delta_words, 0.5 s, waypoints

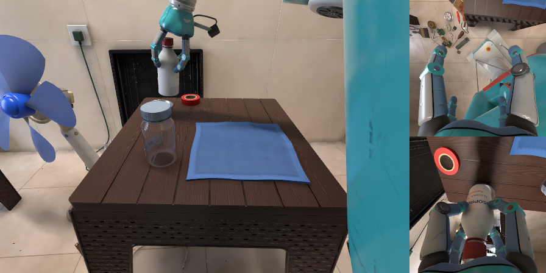R -93 111 551, -31 95 7, -65 -16 -75, 48, tips 0 -30 123, 31 0 123, 0 32 123, -32 0 123. L -139 -90 64, 0 100 0, 66 0 75, 126, tips 0 73 123, 73 0 123, 0 -73 123, -73 0 123. Camera 259, 0 52 85, 100 0 0

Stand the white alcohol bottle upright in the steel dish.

R left 37 down 10 near 3 tipaway 0 close 15t500515494i476502491m500476490r524502491 L right 0
